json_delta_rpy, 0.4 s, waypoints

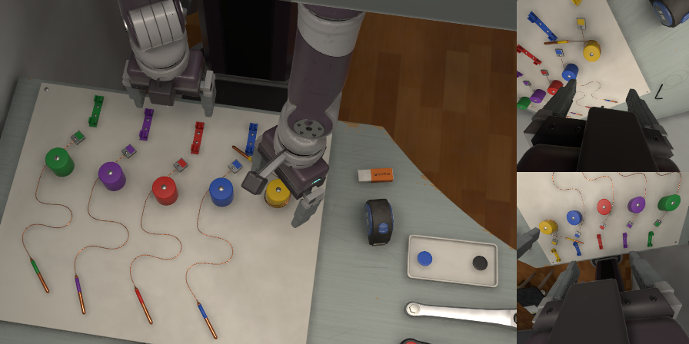R 349 -36 200, 0 0 -100, 0 -100 0, 94. L 448 138 140, 20 -12 -97, 72 69 6, 94. Base. Camera 774 149 1117, -34 -5 -94, -14 99 0

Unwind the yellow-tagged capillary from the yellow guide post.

{"right": {"position": {"x": -0.3, "y": -0.1, "z": -0.1}, "rotation": {"roll": 0.0, "pitch": 0.1, "yaw": 0.0}}, "left": {"position": {"x": -26.8, "y": -21.2, "z": -31.2}, "rotation": {"roll": 0.3, "pitch": 8.1, "yaw": 53.5}}, "base": {"forward": 0.0, "left": -0.1, "turn_left": 0.0}}
